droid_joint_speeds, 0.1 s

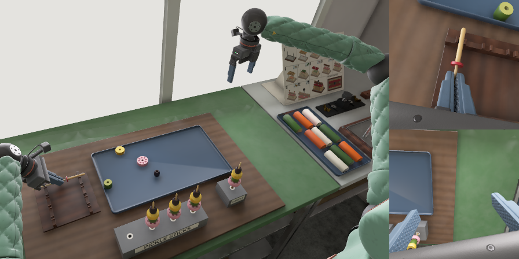R joints 131 51 -112 95 -64 98 -138, 762 -336 1198, 0 0 -100, 0 -100 0, 110. L joints 91 47 -92 68 126 -85 -85, 928 353 916, -14 -55 -82, -97 25 0, 4. Torso joints 544. Base. Camera 208 533 1809, 48 -56 -67, -68 -72 12

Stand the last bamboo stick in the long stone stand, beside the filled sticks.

[0.00, 0.00, 0.00, 0.00, 0.00, 0.00, 0.00, 0.00, 0.01, 0.00, 0.02, 0.00, 0.00, -0.02, 0.02, 0.97, 0.000, 0.000, 0.000, 0.00]
